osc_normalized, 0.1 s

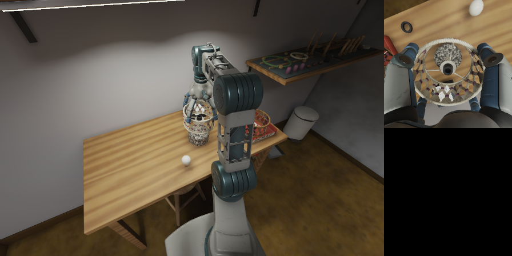R 590 -87 213, 0 0 -100, 81 59 0, 160, tips 0 -91 158, 91 0 157, 0 91 157, -91 0 157. Base. Head -18 45. Camera 17 138 698, 67 -22 -71, -31 -95 0

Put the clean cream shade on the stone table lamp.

[0.000, 0.000, 0.000, 0.000, 0.000, 0.000, -1.00, 0.000, -0.058, -0.018, 0.100, 0.000, -0.027, 0.000, 0.101, -0.028, -0.101, 0.000, -0.027, 0.000, 0.000, 0.000, 0.000, 0.000]
